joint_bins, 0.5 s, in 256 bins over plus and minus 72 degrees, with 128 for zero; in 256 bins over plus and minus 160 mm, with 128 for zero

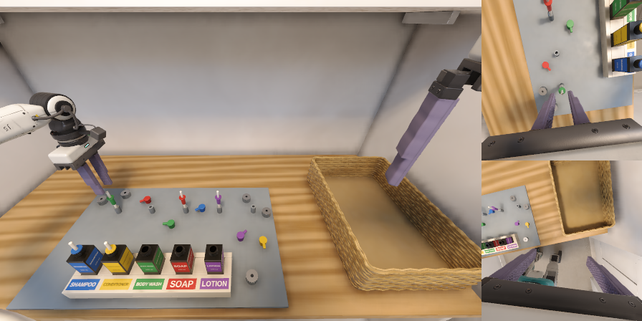R joints 140 36 -111 96 -50 97 -125, 405 -173 393, 0 0 -100, 0 -100 0, 128. L joints 73 84 -72 80 -92 91 -73, 400 584 140, 0 -1 -100, -94 -34 0, 32. Torso joints 399. Base. Head 20 37. Camera 152 30 562, 75 27 -60, 34 -94 0

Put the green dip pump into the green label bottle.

128 128 128 128 128 128 128 255 126 128 127 129 128 125 128 64 128 128 128 128 128 128
